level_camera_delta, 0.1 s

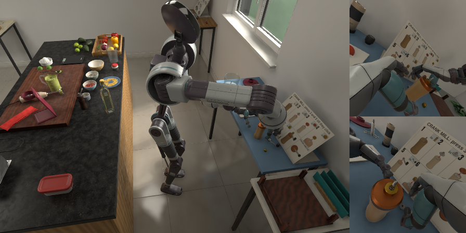R 693 1139 992, -1 100 -1, 85 1 52, 22, tips 24 29 134, 25 88 135, 8 55 93. L 600 1108 1089, 25 26 -93, -97 -1 -26, 99, tips 22 1 153, 34 -118 155, 9 -120 154. Base. Camera 2036, 0 69 73, 100 0 0

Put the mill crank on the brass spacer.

R499528499500500500500t500500500i500501500m500500500 L509510472500500500481t500489500i500510500m500511500 B500500500
